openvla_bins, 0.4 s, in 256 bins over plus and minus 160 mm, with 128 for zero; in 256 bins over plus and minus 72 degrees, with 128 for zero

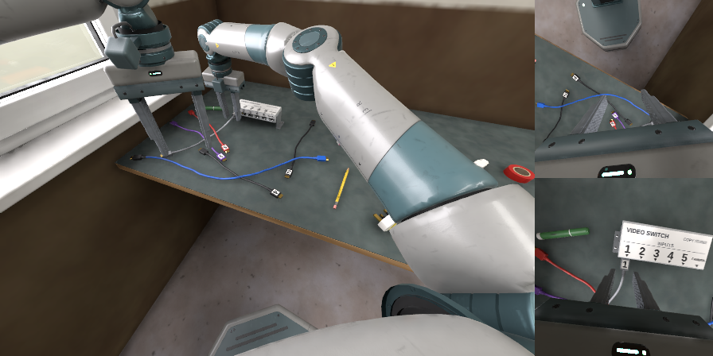R -134 -241 756, 5 57 82, 93 27 -24, 40. L -173 -71 419, 0 67 74, -96 21 -19, 79. Camera 1252, 0 -67 -75

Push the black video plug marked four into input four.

128 128 128 128 128 128 80 128 128 128 128 128 128 75
